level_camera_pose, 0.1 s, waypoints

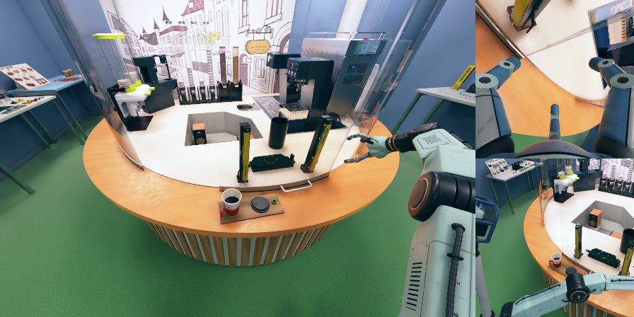R 557 442 616, -24 71 67, 70 -35 62, 116, tips 0 -66 147, 57 33 147, -57 34 147. Base. Camera 612, 0 62 79, 100 0 0
R639611404476571567570465562116t500500500i500500500m500500500 B500500500

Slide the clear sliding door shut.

R627611399477571566572466561117t500499500
